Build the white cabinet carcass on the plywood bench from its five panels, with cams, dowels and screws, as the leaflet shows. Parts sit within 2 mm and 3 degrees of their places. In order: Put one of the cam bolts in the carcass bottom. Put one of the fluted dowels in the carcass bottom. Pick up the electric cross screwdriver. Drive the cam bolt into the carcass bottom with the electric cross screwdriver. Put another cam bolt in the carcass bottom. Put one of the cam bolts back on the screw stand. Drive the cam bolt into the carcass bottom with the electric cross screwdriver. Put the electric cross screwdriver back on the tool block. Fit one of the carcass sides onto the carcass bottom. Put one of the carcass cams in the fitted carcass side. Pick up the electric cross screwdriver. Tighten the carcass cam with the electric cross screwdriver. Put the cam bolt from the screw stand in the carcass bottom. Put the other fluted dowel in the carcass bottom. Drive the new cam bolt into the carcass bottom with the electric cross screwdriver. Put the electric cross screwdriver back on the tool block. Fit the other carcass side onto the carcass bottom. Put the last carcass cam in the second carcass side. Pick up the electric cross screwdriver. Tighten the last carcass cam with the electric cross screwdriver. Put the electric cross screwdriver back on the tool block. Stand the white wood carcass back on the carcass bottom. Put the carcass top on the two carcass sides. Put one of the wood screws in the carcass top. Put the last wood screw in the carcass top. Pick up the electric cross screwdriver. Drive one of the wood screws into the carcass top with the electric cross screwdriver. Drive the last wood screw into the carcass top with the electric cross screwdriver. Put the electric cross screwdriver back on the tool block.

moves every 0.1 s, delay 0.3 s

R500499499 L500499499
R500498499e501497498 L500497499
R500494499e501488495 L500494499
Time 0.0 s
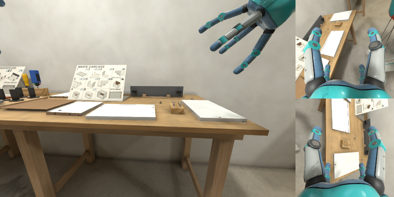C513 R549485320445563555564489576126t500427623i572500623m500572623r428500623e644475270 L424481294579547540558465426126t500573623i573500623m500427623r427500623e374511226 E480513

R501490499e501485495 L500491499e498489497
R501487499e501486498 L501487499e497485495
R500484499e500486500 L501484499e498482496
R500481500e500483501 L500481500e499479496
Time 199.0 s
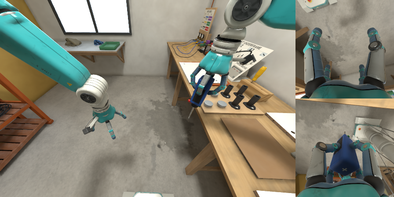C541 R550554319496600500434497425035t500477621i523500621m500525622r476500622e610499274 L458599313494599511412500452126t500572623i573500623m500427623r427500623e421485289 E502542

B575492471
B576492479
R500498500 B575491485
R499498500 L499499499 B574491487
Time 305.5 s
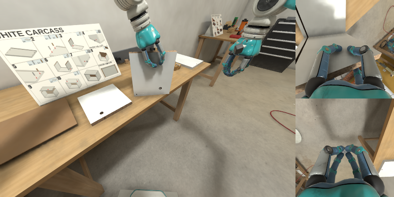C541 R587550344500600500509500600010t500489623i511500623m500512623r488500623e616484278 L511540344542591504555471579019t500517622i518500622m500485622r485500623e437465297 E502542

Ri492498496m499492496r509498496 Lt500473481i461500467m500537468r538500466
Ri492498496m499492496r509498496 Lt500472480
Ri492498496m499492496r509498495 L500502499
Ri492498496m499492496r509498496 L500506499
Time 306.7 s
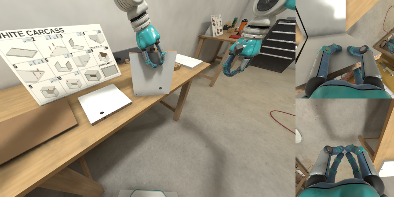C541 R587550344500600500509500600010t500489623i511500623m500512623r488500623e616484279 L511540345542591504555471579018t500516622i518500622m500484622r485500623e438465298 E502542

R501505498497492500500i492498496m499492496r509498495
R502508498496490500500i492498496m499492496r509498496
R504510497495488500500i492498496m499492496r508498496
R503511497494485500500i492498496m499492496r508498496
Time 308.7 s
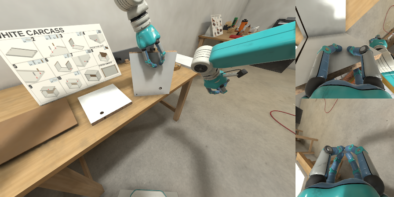C541 R584571342571568520435573480010t500489623i511500623m500512624r488500623e590499286 L511540345542591504555471579018t500516622i518500622m500484622r485500623e438465298 E502542

R480500499506478492500i492498496m499492496r509498495e505510493
R482499499506481493500i492498496m499492496r509498496e504509494
R482499498506483494500i492498496m499492496r508498496e503509494
R485499498505486496500i492498496m499492496r508498496e502507495
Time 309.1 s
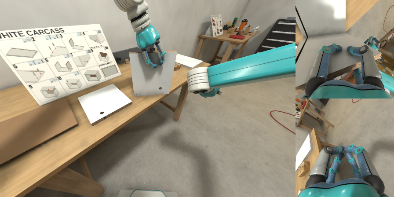C541 R576572343566552554461585466010t500489623i511500623m500512623r488500623e593504283 L511540345542591504555471579018t500516622i518500622m500484622r485500623e438466298 E502542

R487499498504489497500i492498496m499492496r509498495e502505496
R490499498503492498500i492498496m499492496r509498495e501505497
R493499499502495498500i492498496m499492496r509498496
R497499500i492498496m499492496r508498496
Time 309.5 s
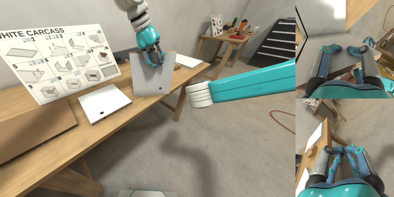C541 R568571342554542573476591465010t500489623i511500623m500512623r488500623e594507281 L511540345542591504555471579018t500516622i518500622m500484622r485500623e438466298 E502542

R499499500501499500500i492498496m499492496r508498496
Ri492498496m499492496r509498496
Ri492498496m499492496r509498496
Ri492498496m499492496r509498496
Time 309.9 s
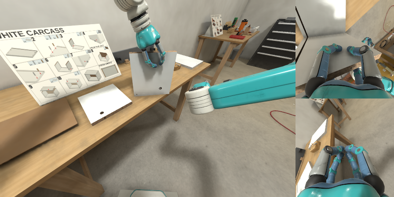C541 R565571342550539577480592466010t500489623i511500623m500512623r488500623e594509280 L511540345542591504555471579018t500516622i518500622m500484622r485500623e438465298 E502542

Ri492498496m499492496r509498496
Ri492498496m499492496r509498496
R500499501i492498496m499492496r509498496
Ri492498496m499492496r509498496
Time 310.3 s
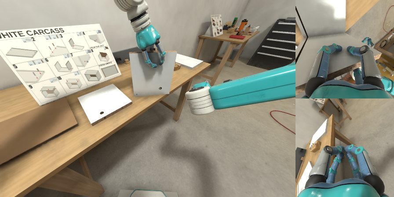C541 R565571342550539577480592467010t500489623i511500623m500512623r488500623e595509280 L511540345542591504555471579018t500516622i518500622m500484622r485500623e438465298 E502542

R500499501i492498496m499492496r509498496
Ri492498496m499492496r509498496 Lt501465469m501544448r545500444
Ri492498496m499492496r509498496
Ri492498496m499492495r509498495
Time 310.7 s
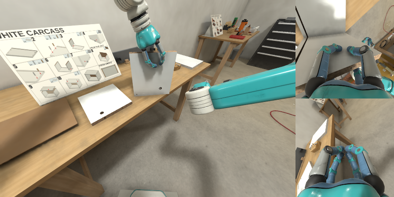C541 R565571342550539577480592467010t500489623i511500623m500512623r488500623e595509280 L511540345542591504555471579018t500516622i518500622m500484622r485500623e438465298 E502542

R497499499500498498500i492498496m499492495r509498495
R489499498499492493500i492498496m499492496r509498496e496504499
R476498495499484485500i492498496m499492496r508498496e493508498
R463497489501476478500i492498496m499492496r508498496e489511497
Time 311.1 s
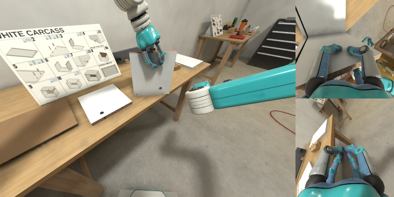C541 R565571342550539578480592467010t500489623i511500623m500512623r488500623e595509280 L511540345542591504555471579018t500516622i518500622m500484622r485500623e438465298 E502542

R452496483503471473500i492498496m499492496r509498495e487512496
R446494477505469470500i492498496m499492496r509498496e485513495
R443492471508469469500i492498496m499492496r508498496e485513495
R445490467510472472500i492498496m499492496r508498496e486512495
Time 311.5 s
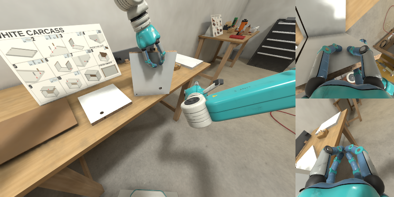C541 R553570339535527590514593466010t500489623i511500623m500512623r488500623e592511279 L511540345542591504555471579018t500516622i518500622m500484622r485500623e438465298 E502542

R454491468510477477500i492498496m498492496r509498496e488510495 Lm501544448
R466492474509483484500i492498496m498492496r509498496e491507496 Lm501544448
R480494483506490490500i492498496m498492496r509498496e495505497 Lm501544448
R492497493503496496500i492498496m498492496r509498495 Lt501465470m501544448
